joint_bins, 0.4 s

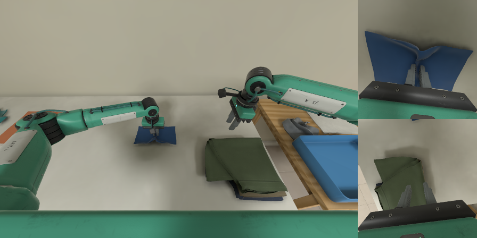R joints 88 56 -86 121 -87 87 -25, 489 -224 201, 0 11 -99, 100 0 0, 31. L joints 70 34 -90 97 72 -81 64, 573 133 13, 0 0 -100, 1 100 0, 11. Torso joints 640. Base. Head 0 48. Camera 134 -1 629, 67 0 -74, 0 -100 0

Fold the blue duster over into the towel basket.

128 128 128 128 128 128 128 71 128 128 128 128 128 128 128 14 128 128 128 128 128 128
